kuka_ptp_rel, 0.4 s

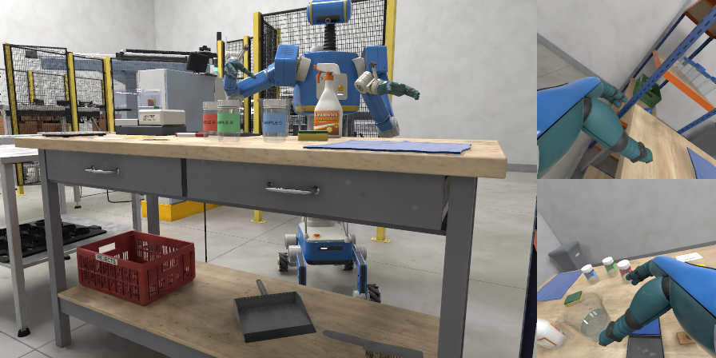R joints -40 57 56 134 -100 52 -107, 408 -433 1127, 57 62 -54, 72 -69 -3, 96, tips 15 -10 123, 21 104 125, 4 104 125. L joints 17 11 -27 127 -46 -97 133, 570 180 1050, 96 -7 -28, -3 -99 15, 92, tips 15 6 124, 21 -101 126, 4 -100 125. Torso joints 620. Base. Camera 2034 -414 944, -99 5 -15, 5 100 0

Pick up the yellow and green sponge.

R: PTP_REL {A1 0.08, A2 0.18, A3 -0.13, A4 0.08, A5 -0.25, A6 0.01, A7 0.32}
L: PTP_REL {A1 -0.03, A2 0.06, A3 0.16, A4 -0.09, A5 0.18, A6 0.14, A7 0.05}
L: GRIP(92.1)
SET_base({forward -14.3, left -17.7, turn_left 8.11})
